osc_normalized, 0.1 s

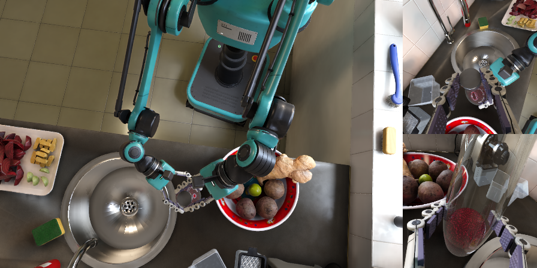R 828 64 120, 28 83 -47, 95 -32 1, 85. L 822 61 311, 54 -46 -70, -65 -76 0, 40. Camera 784 91 1073, -19 -7 -98, -35 94 0

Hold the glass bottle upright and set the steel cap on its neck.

[0.000, 0.000, 0.000, 0.000, 0.000, 0.000, -0.30, -0.003, -0.001, 0.000, -0.012, -0.002, -0.111, 0.47]
